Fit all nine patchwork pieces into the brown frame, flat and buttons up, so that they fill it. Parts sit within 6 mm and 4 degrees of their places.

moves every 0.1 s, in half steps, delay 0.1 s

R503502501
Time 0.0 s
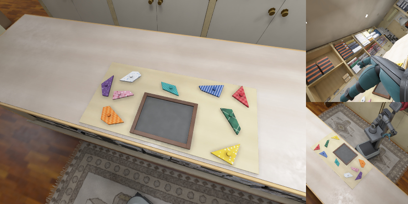C562 R388585244488488599597476508081t513490603i518589604m503590605e436577165

hold
R501502506500498500500
R498506517499496498500
R493510531499492494500
R486514543497490490500
R484520556496486488500e491506521
R481526567495484487500e490506528
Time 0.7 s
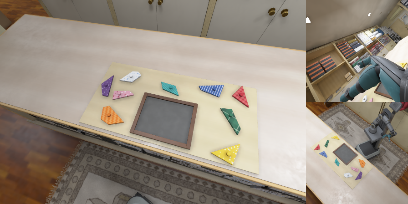C562 R386587250483489598595472513081t513490603i518589604m503590605e434577167

R481536580492480484500e491508534
R481544589488478481500e493510538
R485556600484476479500e496512545
R493566607482474478500e502514551
R502578612477474478500e509514556
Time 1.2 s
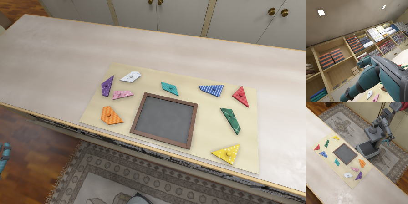C562 R380597270467501594587461531081t513490603i518589604m503590605e432580176

R512588613472472481500e518516561
R525596613467472481500e529518564
R541602609465472484500e540520565
R557604601464472487500e553520563
R572602591463474490500e564522557
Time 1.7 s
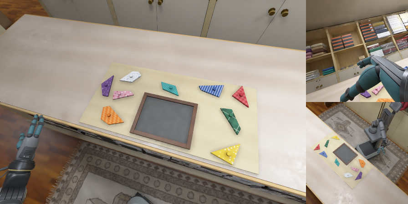C562 R384618295450528582572460557081t513490603i518589604m503590605e439585192

R584596578463474494500e574522552
R595586565464476496500e583524542
R604574552466476500500e590522534
R612564538470478502500e593524523
R616550528473480505500e594522512
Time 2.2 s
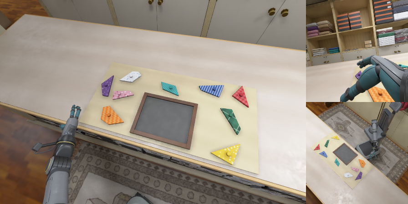C562 R403639311438550560557477579081t513490603i518589604m503590605e458590202

R619538517476484506500e593524501
R619526508480486506500
R614518499483488507500
R609510493487488505500
R600506488489490506500
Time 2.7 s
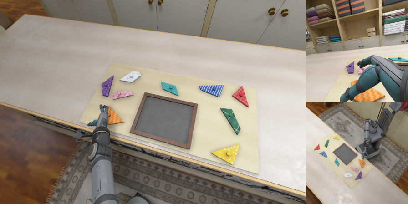C562 R429646313429556543548493588081t513490603i518589604m503590605e478596200

R590502487491492505500
R576498485
R562498486496496502500
R545500488496498502500
R530500493
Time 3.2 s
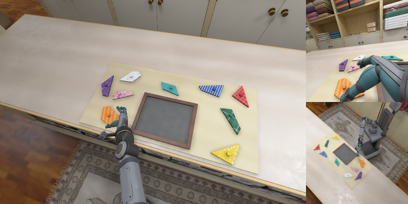C562 R447646310426556537543499590081t513490603i518589604m503590605e488598195

hold
hold
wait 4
R501502497
hold
hold
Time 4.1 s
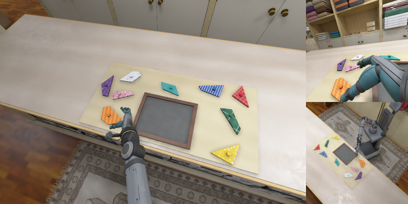C562 R449646309425556536543500590081t513490603i518589604m503590605e488598194

R502502499
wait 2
B502499501
R502502499 B509497506
B520494512
B531491519
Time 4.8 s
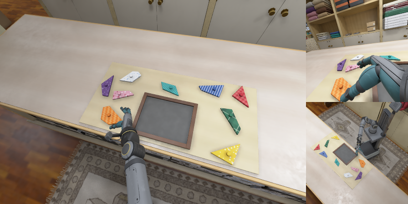C562 R449645310425556535542500591081t513490603i518589604m503590605e491598198

B541488525
B550485530
B556483534
B560483536
B563482538
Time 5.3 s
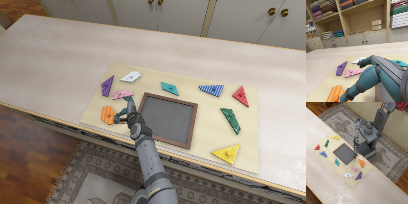C562 R453646327421556527532500595081t513490603i518589604m503590605e507598221

B563482538
B561483537
B557484535
B552485532
B544487527
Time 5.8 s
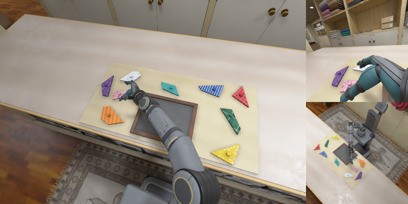C562 R453646349419556516519500598081t513490603i518589604m503590605e521598251

B534490521
B524493514
B513496508
hold
hold
